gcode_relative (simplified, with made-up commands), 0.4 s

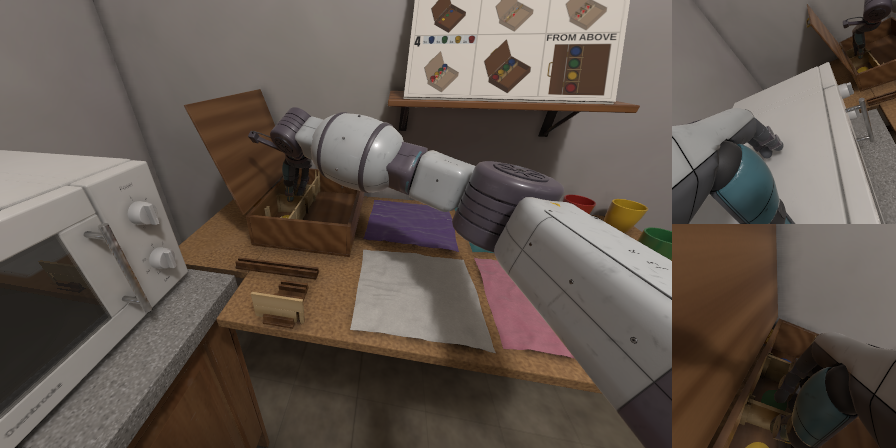R 1018 -40 974, 9 19 -98, 90 -43 0, 17, tips 21 39 153, 30 76 155, 6 76 154. L 495 428 1213, 0 0 -100, -100 0 0, 119, tips 21 14 152, 30 -130 154, 6 -130 154. Base. Head -12 31. Camera 247 -18 1327, 84 -17 -52, -20 -98 0

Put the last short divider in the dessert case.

T1 G91 G1 X-26.0 Y0.4 Z33.9 A0.0 B-0.1 C1.1 S16.5
